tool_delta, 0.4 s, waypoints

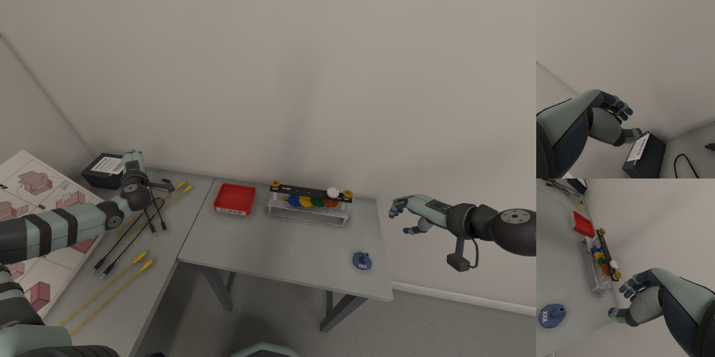R 315 452 278, -9 98 19, -46 -21 87, 30, tips 13 18 105, 18 60 105, 3 61 105, -11 61 102. L -418 496 524, -39 68 62, 22 73 -65, 25, tips 12 -21 105, 18 -58 105, 4 -58 105, -10 -59 102. Base. Head 10 47. Camera 1447, 0 73 68, 100 0 0

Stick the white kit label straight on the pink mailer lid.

R500500500t500500500i500500500m500500500r500500500 L459463566515476464501t501501500m500499500r500500500 B500500500 E499500
